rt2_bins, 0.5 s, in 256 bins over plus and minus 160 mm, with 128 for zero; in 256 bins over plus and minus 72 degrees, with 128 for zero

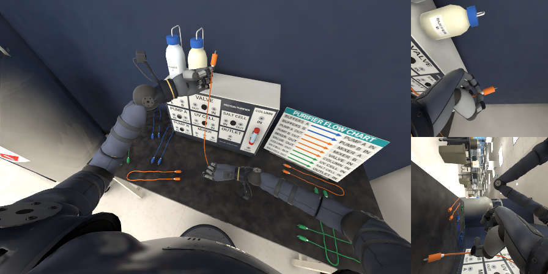R 420 55 136, 52 68 -52, -58 72 38, 21, tips 16 22 107, 17 72 107, 6 44 74, -10 40 66, -22 39 60. L 538 63 569, 5 -93 37, -94 9 34, 0, tips 18 -37 106, 19 -53 108, 6 -45 65, -10 -43 57, -22 -41 52. Base. Head 11 52. Camera 124 14 763, 61 12 -78, 19 -98 0

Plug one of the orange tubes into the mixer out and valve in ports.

0 128 128 128 128 128 128 200 128 128 128 128 128 128 128 128 128 128 128 128 128 128 128 128 128 113 128 128 128 255 128 128 128 128 128 128 128 128 128 128 128 128 128 128 128 128 128 128 128 128
